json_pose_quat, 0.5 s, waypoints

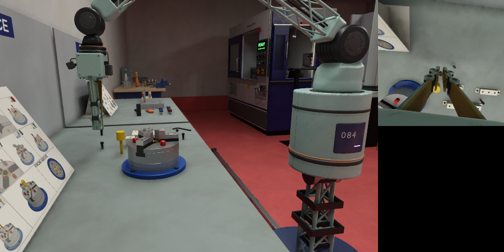R 36 -944 120, 0 -2 -100, -100 4 0, 10. Camera 977 -755 307, -96 15 -22, 15 99 -1
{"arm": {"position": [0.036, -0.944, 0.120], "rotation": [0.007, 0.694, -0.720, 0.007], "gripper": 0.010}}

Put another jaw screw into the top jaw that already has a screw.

{"arm": {"position": [0.109, -0.832, 0.169], "rotation": [-0.001, 0.647, -0.763, 0.001], "gripper": 0.000}}
